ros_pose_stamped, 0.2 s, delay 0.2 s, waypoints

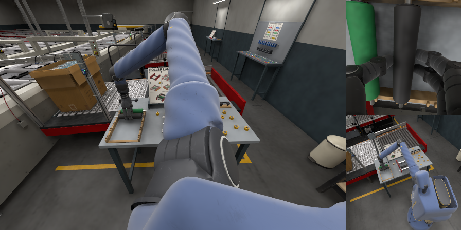R 627 -769 43, 2 -6 -100, -32 94 -6, 36, tips 0 -29 176, 15 30 179, -15 30 179. Base. Head -74 37. Camera 79 -93 653, 22 -77 -60, -96 -28 0
pose: {position: {x: 0.6273, y: -0.7691, z: 0.0432}, orientation: {x: -0.163, y: 0.986, z: -0.031, w: 0.007}}
gripper: {position: 0.0363}
thumb: {thumb_x: 0.0000, thumb_y: -0.0292, thumb_z: 0.1764}
index: {index_x: 0.0152, index_y: 0.0296, index_z: 0.1787}
middle: {middle_x: -0.0152, middle_y: 0.0296, middle_z: 0.1787}
base: {forward: 0.0000, left: 0.0000, turn_left: 0.000}
head: {pan: -1.288, tilt: 0.640}

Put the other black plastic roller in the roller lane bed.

pose: {position: {x: 0.6280, y: -0.7705, z: 0.0444}, orientation: {x: -0.160, y: 0.987, z: -0.027, w: 0.006}}
gripper: {position: 0.0222}
thumb: {thumb_x: 0.0000, thumb_y: -0.0270, thumb_z: 0.1750}
index: {index_x: 0.0152, index_y: 0.0258, index_z: 0.1772}
middle: {middle_x: -0.0152, middle_y: 0.0258, middle_z: 0.1772}
base: {forward: 0.0000, left: 0.0000, turn_left: -0.001}
head: {pan: -1.275, tilt: 0.642}
